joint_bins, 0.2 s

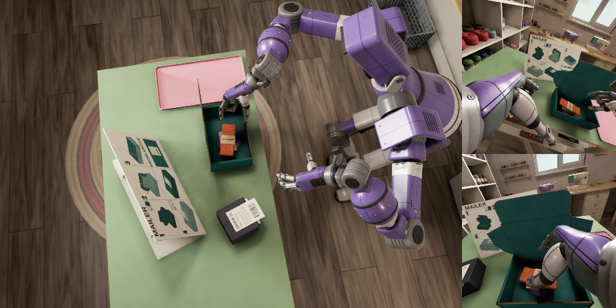R joints 112 36 -66 106 50 -67 98, 623 -2 973, 17 65 -74, 97 -26 0, 45, tips 15 6 124, 14 87 126, 6 44 74, -10 40 66. L joints 72 74 1 131 85 -83 93, 461 236 1058, 22 -70 -68, -88 -45 17, 96, tips 15 12 123, 21 -106 124, 4 -106 125, -13 -107 122. Torso joints 299. Base. Camera 706 690 2435, -4 -36 -93, -99 15 -2

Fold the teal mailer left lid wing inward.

128 128 128 128 128 128 128 143 128 122 128 130 135 128 128 132 146 128 128 141 128 128 128 128 128 128 128 255 128 128 128 128 128 128 128 128 128 128 128 128 128 128 128 128
